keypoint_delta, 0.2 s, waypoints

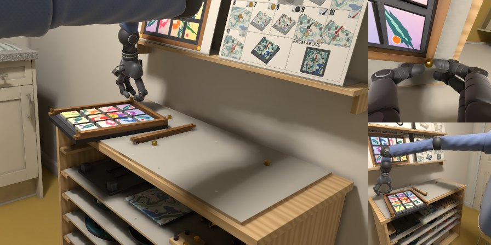R -176 440 1528, 5 96 27, -70 -16 70, 18, tips 0 -21 159, 15 20 160, -15 19 160. Base. Camera 493, 2 33 94, 100 -7 0

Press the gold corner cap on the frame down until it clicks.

R499491501498500500504502494t500500500i500501500m500500500 B500500500
